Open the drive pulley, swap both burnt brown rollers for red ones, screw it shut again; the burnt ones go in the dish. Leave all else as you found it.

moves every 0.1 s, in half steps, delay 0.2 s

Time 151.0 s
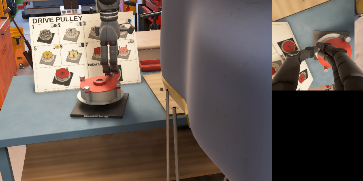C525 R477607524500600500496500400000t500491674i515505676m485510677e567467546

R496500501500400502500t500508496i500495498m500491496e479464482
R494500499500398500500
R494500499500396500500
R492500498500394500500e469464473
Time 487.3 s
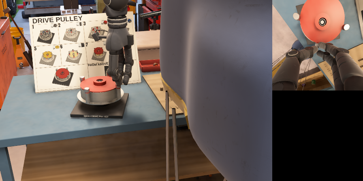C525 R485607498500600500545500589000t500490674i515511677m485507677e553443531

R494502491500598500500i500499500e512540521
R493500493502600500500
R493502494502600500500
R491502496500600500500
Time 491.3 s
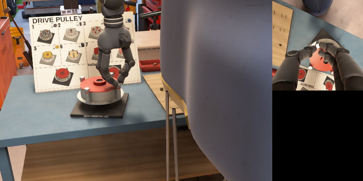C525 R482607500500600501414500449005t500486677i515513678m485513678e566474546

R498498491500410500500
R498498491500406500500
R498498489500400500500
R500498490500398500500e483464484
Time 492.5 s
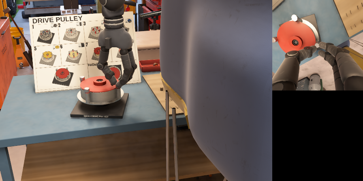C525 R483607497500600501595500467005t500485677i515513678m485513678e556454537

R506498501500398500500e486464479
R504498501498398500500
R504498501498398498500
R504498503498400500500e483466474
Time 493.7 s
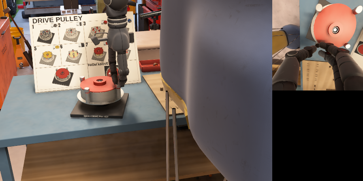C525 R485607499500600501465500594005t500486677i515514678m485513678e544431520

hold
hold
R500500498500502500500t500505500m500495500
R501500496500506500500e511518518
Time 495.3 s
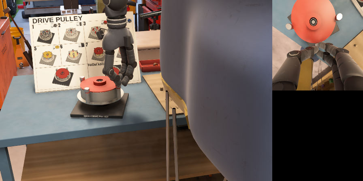C525 R485607497500600500573500568000t500492675i515511677m485507676e553445532

R493502494500602500500t500507497m500497499
R493502496500604500500e514546521
R492502498500606500500t500508496i500493497m500496498e513542519
R492502498500606500500e513544519
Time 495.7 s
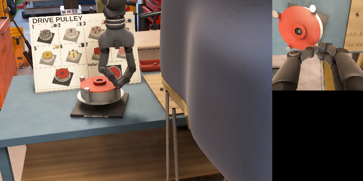C525 R483607497500600501600500501000t500491675i515510677m485505676e557453537

R494502501500604500500t500509496i500492497m500495498e514546519
R496502501502604500500t500510495i500491496
R496502501502604500500
R497502504500604500500t500512495i500490496m500495498e513544515
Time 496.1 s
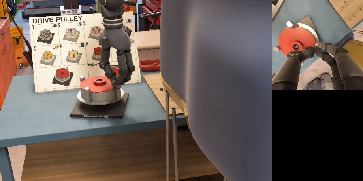C525 R482607497500600500573500432000t500491675i515510677m485504676e560461541

R499502504500604500500
R501502504500606500500
R502502502502606500500e516542513
R504504503502602500500
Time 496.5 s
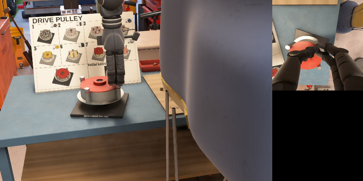C525 R481607498500600500506500400000t500492675i515510677m485504676e563469544

R504504501500600500500
R506504501500600500500e518540512
R506502499500600498500
R506504499500600498500e514536509
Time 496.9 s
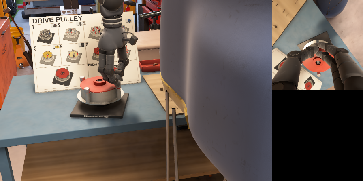C525 R481607500499600501436500423000t500492676i515510677m485504676e567477547

R507504497500600500500
R507502495502600500500e516534509
R507504495502600500500
R507504493500600500500
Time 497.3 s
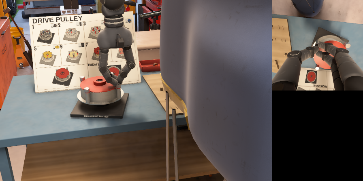C525 R483607501500600500401500486000t500492675i515511678m485504676e570484549

R506504493500586500500e511528504
R503504495500548498500e504514503
hold
hold
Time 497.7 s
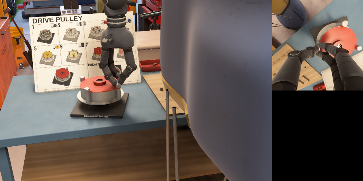C525 R484607501499600500415499552000t500493675i515511678m485504676e573490550

hold
R499502496500498500500t500510495e500494500
R499500496500492500500t500504497i500493497m500500499e495476497
R496500497500474498500t500497500i500499499m500506501e485454493
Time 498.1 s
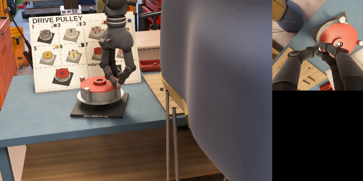C525 R484607501500600500418500558000t500493675i515511678m485504676e573490550

R496500497500452498500t500493501i500502500m500508502
R495498497500426498500t500493502i500502501e487468493
R493498496498408500500
R492496498498400500500e486468491
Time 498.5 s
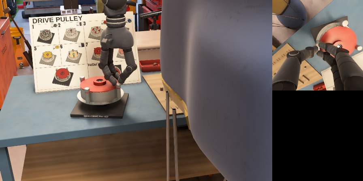C525 R484607501500600501409500542000t500490675i515511677m485509677e570483549

R493498496498400500500e482466488
R491498494500400500500e482464488
R493498493500400500500e484468489
R493498493498400500500e487478491
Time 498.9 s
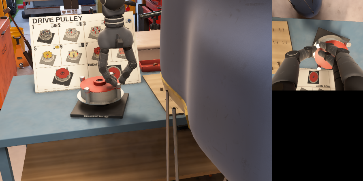C525 R483607501500600500402500482005t500485677i515513678m485512678e567475547

R495498493498406500500t500501500e496490497
R497498493500410500500
R498498491500406500500
R498498489500402500500
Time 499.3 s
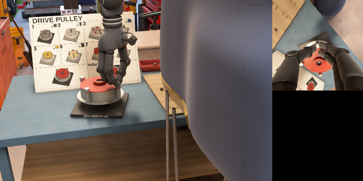C525 R481607500500600500446500416005t500485677i515513678m485512678e564470545

R500498490500400500500e483466484
R500498490498400500500e485464485
R502498492498400498500e485466485
R504498491500400500500e487470485
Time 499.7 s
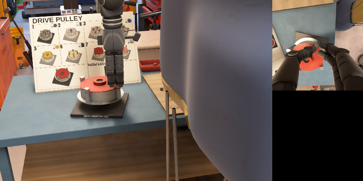C525 R481607498500600501514501401005t500486677i515513678m485512678e561464542

R504498493500400500500e485466483
R506500493498398500500e487466483
R507502497498408500500e487470483
R503500496500444500500
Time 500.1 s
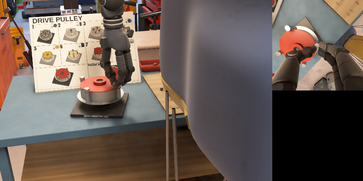C525 R482607497500600501577500436005t500486677i515513678m485512678e557456538

hold
Rt500500499
R500500498
hold
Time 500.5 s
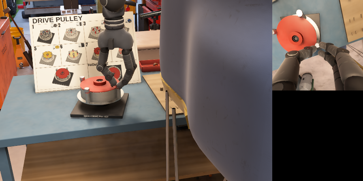C525 R483607496500600501597500475005t500486677i515513678m485512678e555451535

Rt500499500i500499500
Ri500494499m500496500
R498500498500504500500
R498500498500514500500i500499500m500495500
R496498499500526500500t500503499i500498499m500499499
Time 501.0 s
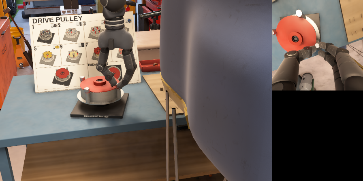C525 R483607496500600501597500475005t500485676i515513678m485512678e555451536

R494500499500552500500t500505499i500497499m500499499
R494500501500580500500i500495499m500499499
R494500501502596500500i500495498e514540519
R494500501502602500500t500503499
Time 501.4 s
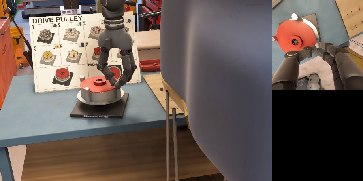C525 R483607497500600500589500455001t500486676i515511678m485508677e556454537

R495500503502604500500m500498500e515540517
R495500505500604500500i500496499
R497500505500604500500
R499502506502604500500e515542515
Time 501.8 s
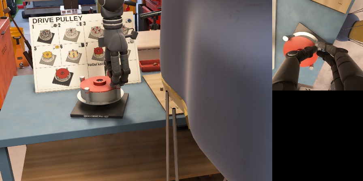C525 R481607498500600500536500407000t500488675i515509677m485507677e560462541

R499502504502604500500
R501502504502604500500t500501499e516540513
R503502505502604500500t500502499i500495498m500499499
R503502505502602500500t500503499m500498499e516536511
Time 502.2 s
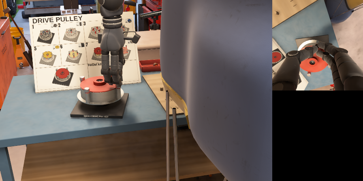C525 R481607499500600500471500404000t500490675i515509678m485506677e564470545

R505502503502600500500t500503499i500494498
R505502503502600500500t500504499i500493497m500498499
R506502501500600498500m500497499e514536509
R508502502500600498500t500505498i500492496m500497498
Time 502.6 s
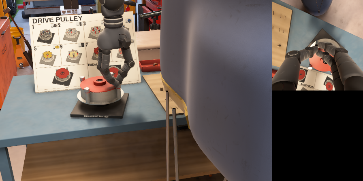C525 R482607500500600500409500458000t500491674i515509678m485505676e568477547

R508502500502598500500i500491496m500496498
R509500498504598501500t500506497e515532507
R507500497502570498500t500507497i500490496m500496498e505518503
R504500499500532498500
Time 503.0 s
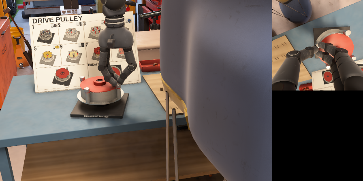C525 R483607501500600500404500530000t500491674i515510678m485504676e571485549

Rt500508496i500488495m500495497
hold
R500498498500500500500
hold
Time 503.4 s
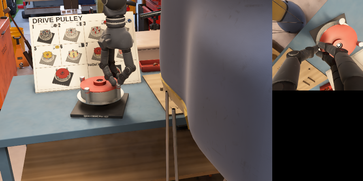C525 R484607500500600500419500558000t500492674i515510678m485504676e572487550

hold
hold
hold
R498498498500500500500
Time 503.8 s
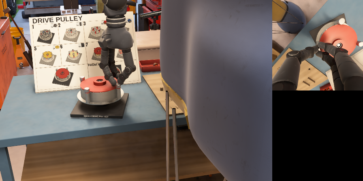C525 R484607500499600499419500558000t500492674i515510678m485504675e572487550

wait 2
Rt500509496i500488495m500494498
Rt500507497i500490496m500497499
Rt500492501i500505499m500512502
Rt500472502i500526500m500528503
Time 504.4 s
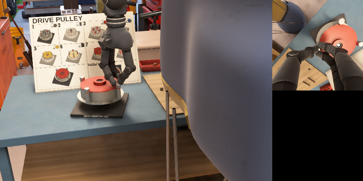C525 R484607500499600499419500558000t500491674i515509678m485503675e573488550

Rt500463503i500535501m500535503
Rt500471501i500530500m500531501
hold
hold
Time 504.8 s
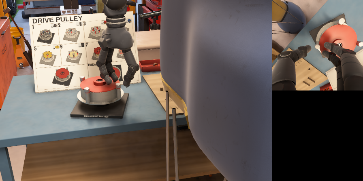C525 R484607500499600499419500558049t500462677i515535679m485532679e572487550

Ri500502500
hold
hold
R500494498e498490498
R502484500502500498500i500502500e491458494
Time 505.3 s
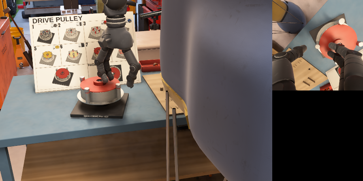C525 R484607500499600499419500558069t500453676i515545678m485545678e572487550

R502466502502498498500i500501500e488436489
R498442500502492498500e501434494
R493428494500478500500e504440493
R483418493500452500500
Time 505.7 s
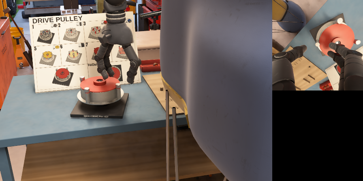C525 R484602501500600500418500557070t500453676i515546678m485545678e571479549

R473418491500428498500
R470424488498414498500e484430478
R468428487498412498500e484430476
R471434490498418500500e488438477
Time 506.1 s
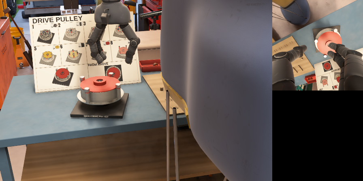C525 R481586499500600501402500521070t500453676i515546678m485545678e570465546

R477446491500432500500e490450480
R485464493500454500500e495466487
R491478494500474500500
R495490497500488500500
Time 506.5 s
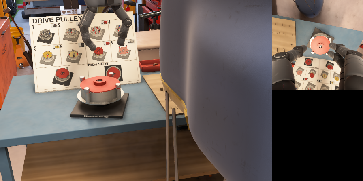C525 R475573498500600501406500466070t500453676i515546678m485545678e567451541

hold
hold
hold
hold
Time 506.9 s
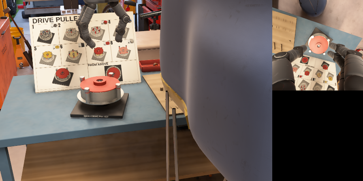C525 R474572497500600501409500458070t500453676i515546678m485545678e566448540

hold
hold
hold
hold
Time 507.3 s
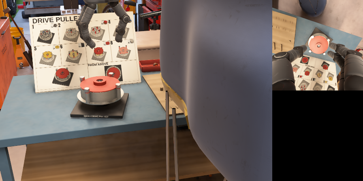C525 R474572497500600501409500458070t500453676i515546678m485545678e566448540

hold
hold
hold
hold
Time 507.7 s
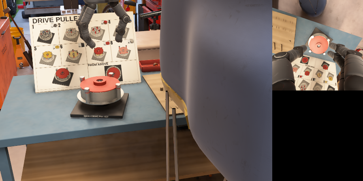C525 R474572497500600501409500458070t500453676i515546678m485545678e566448540

done
